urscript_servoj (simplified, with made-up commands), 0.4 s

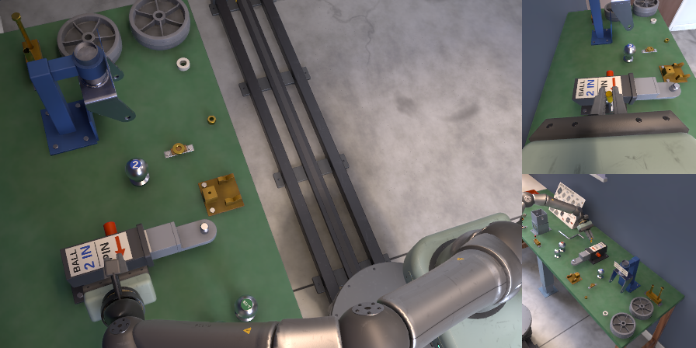R joints -17 59 -41 68 -21 55 -85, 695 -221 166, 2 -78 -63, -100 -2 -1, 12. Torso joints 502. Base. Camera 600 132 1239, -19 -37 -91, -94 32 6
servoj([-0.2931, 1.0214, -0.7092, 1.1935, -0.3607, 0.9643, -1.4839])
rq_move(228)
set_torso([0.502])
set_base([0.000, 0.000, 0.0000])

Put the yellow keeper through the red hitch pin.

servoj([-0.2894, 1.0561, -0.7053, 1.1842, -0.3563, 0.9595, -1.4481])
rq_move(235)
